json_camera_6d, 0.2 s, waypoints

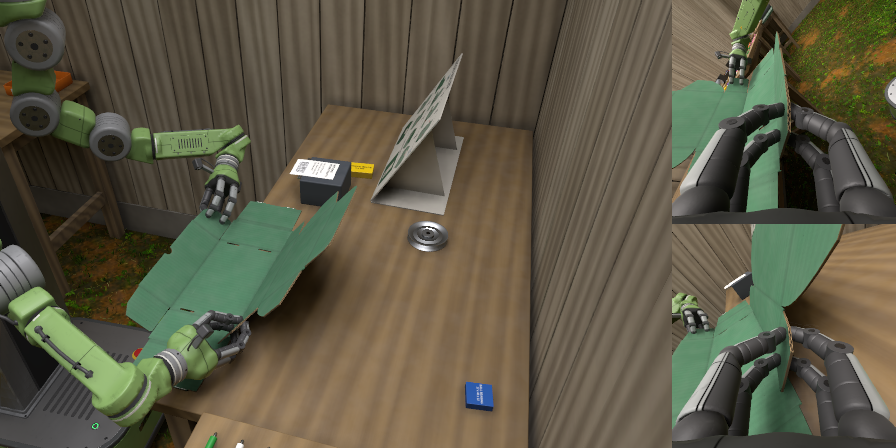R -191 197 1067, 53 -26 81, 69 69 -23, 0, tips 18 -3 144, 18 10 146, -18 4 145, -18 -10 148. L -297 -16 1373, -8 82 -57, -64 39 66, 0, tips 18 7 145, 18 -5 145, -18 -9 147, -18 4 146. Base. Camera 1640, 0 -79 -61
{"right": {"position": [-0.191, 0.197, 1.067], "rotation": [0.498, -0.677, -0.542, 0.688, 0.689, -0.229], "gripper": 0.000, "thumb": [0.018, -0.003, 0.144], "index": [0.018, 0.010, 0.146], "middle": [-0.018, 0.004, 0.145], "ring": [-0.018, -0.010, 0.148]}, "left": {"position": [-0.297, -0.016, 1.373], "rotation": [-0.762, -0.416, -0.496, -0.643, 0.392, 0.658], "gripper": 0.000, "thumb": [0.018, 0.007, 0.145], "index": [0.018, -0.005, 0.145], "middle": [-0.018, -0.009, 0.147], "ring": [-0.018, 0.004, 0.146]}, "base": [0.000, 0.000, 0.000]}

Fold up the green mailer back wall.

{"right": {"position": [-0.197, 0.198, 1.070], "rotation": [0.388, -0.779, -0.492, 0.769, 0.568, -0.294], "gripper": 0.000, "thumb": [0.018, 0.014, 0.134], "index": [0.018, -0.024, 0.125], "middle": [-0.018, -0.020, 0.129], "ring": [-0.018, 0.029, 0.120]}, "left": {"position": [-0.291, -0.022, 1.368], "rotation": [-0.633, -0.448, -0.631, -0.773, 0.326, 0.544], "gripper": 0.000, "thumb": [0.019, -0.019, 0.129], "index": [0.018, 0.024, 0.126], "middle": [-0.018, 0.030, 0.119], "ring": [-0.018, -0.028, 0.123]}, "base": [0.000, 0.000, 0.000]}
